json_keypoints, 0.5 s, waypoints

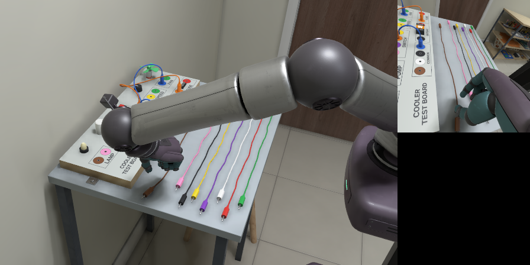R 571 131 881, 22 -15 -96, -56 -83 0, 8, tips 15 30 124, 15 63 126, 6 44 75, -10 40 66, -22 39 60. Base. Camera 288 787 1534, 22 -76 -61, -94 -32 7
{"arm": {"points": [544.4, 148.4, 997.2, 578.5, 142.5, 881.4, 562.8, 119.2, 881.4], "thumb": [15.0, 30.1, 124.1], "index": [15.4, 62.8, 125.5], "middle": [6.2, 43.6, 74.9], "ring": [-9.9, 40.1, 66.4], "little": [-21.6, 38.9, 59.9]}, "base": [0.0, 0.0, 0.000]}

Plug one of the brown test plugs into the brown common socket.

{"arm": {"points": [577.7, 123.9, 1002.7, 585.5, 145.2, 884.0, 558.2, 137.3, 884.1], "thumb": [15.3, 30.0, 124.2], "index": [14.9, 63.3, 125.8], "middle": [6.3, 43.5, 73.9], "ring": [-10.0, 40.4, 66.7], "little": [-21.4, 38.9, 60.0]}, "base": [-0.6, 0.4, 0.000]}
